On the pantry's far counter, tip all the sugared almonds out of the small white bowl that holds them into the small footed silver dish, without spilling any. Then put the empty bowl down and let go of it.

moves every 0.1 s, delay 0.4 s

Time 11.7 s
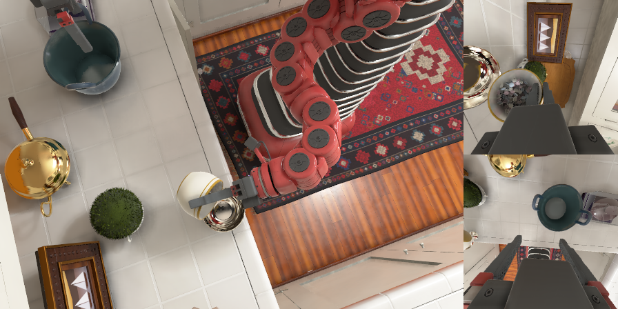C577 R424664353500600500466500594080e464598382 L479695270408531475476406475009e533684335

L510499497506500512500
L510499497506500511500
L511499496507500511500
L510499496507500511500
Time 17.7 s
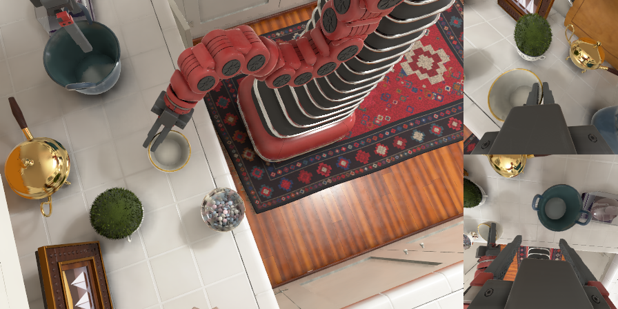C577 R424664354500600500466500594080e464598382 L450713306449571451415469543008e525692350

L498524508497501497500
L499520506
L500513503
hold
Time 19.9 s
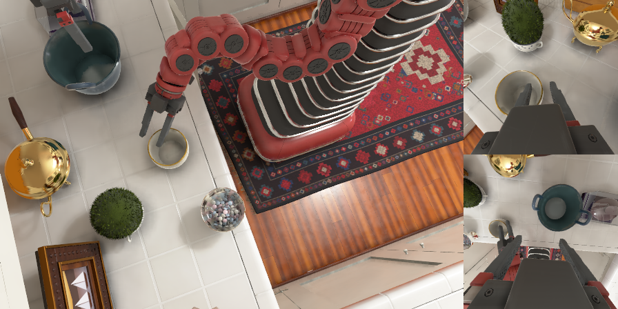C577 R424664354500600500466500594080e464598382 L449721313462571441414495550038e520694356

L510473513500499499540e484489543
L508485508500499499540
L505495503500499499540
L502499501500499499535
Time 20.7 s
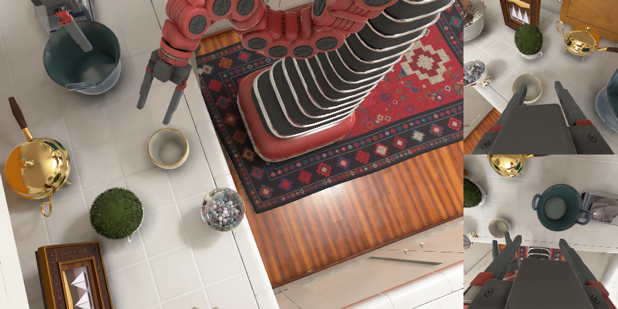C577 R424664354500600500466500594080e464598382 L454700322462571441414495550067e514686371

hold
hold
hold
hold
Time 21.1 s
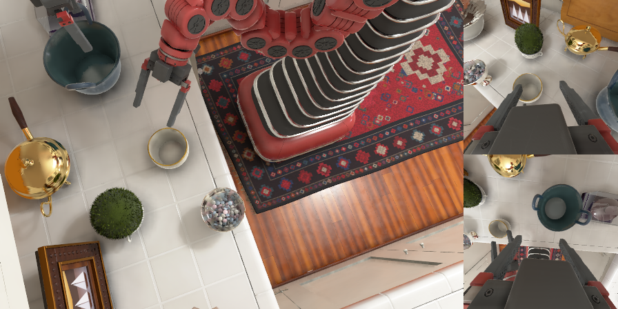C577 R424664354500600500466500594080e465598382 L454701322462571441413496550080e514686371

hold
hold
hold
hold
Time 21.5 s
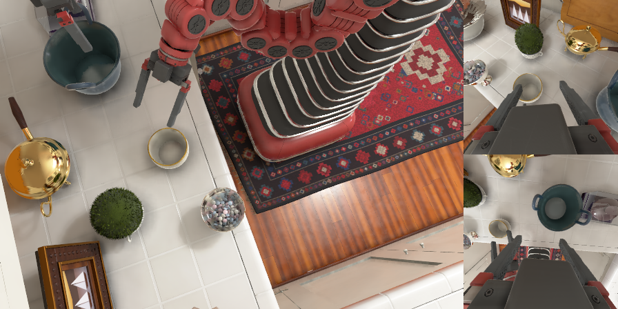C577 R424664354500600500466500594080e465598382 L454701322462571441413496550080e514686371

hold
hold
hold
hold
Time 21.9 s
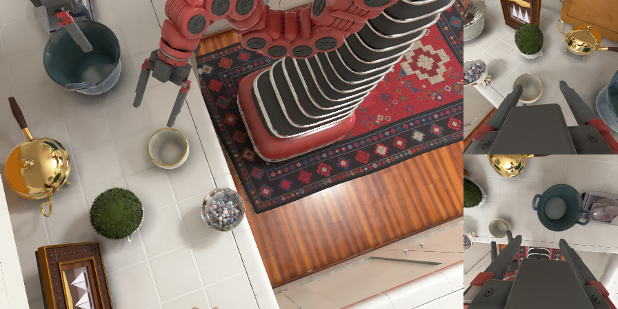C577 R424664354500600500466500594080e465598382 L454700322462571441413496550080e514686371

done
